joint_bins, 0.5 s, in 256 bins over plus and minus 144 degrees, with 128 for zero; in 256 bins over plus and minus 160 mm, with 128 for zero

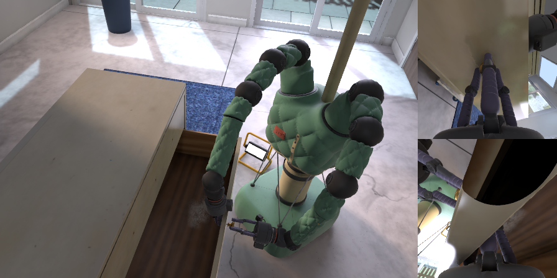R joints -15 87 14 38 -14 51 -78, 602 105 544, -11 12 -99, 96 26 -8, 2. L joints 40 85 31 50 -85 -82 98, 560 148 539, 72 -68 13, 0 19 98, 30. Torso joints 101. Camera 1100 680 1692, -43 -59 -68, -83 56 5

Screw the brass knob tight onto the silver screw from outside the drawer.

128 128 128 128 128 128 128 0 128 124 133 123 122 131 87 0 128
